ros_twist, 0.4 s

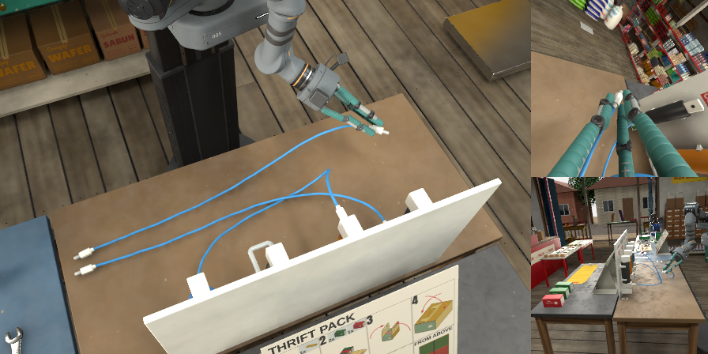R 509 210 200, 75 52 -42, 34 24 91, 21. Base. Camera 987 -415 1201, -42 28 -86, 53 85 1

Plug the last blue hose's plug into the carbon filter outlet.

twist: {linear: {x: 0.161, y: -0.086, z: 0.125}, angular: {x: 0.01, y: 0.00, z: -0.72}}
gripper: {position: 0.000}
cmd_vel: {linear: {x: 0.000, y: 0.000}, angular: {z: 0.000}}
